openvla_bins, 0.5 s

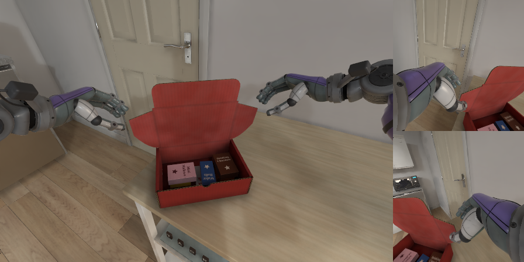R 193 -76 473, -74 52 43, -17 -75 64, 45, tips 15 17 125, 21 76 125, 4 77 125, -12 77 122. L -185 -34 418, 68 37 63, 18 75 -64, 44, tips 15 -18 124, 21 -77 125, 4 -77 125, -13 -77 122. Base. Camera 1197, 0 -80 -60

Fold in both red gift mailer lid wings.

96 149 148 121 136 134 70 128 133 128 128 122 128 128 122 128 128 121 128 157 142 157 122 123 119 72 128 124 128 128 134 128 128 134 128 128 134 128 128 128 128
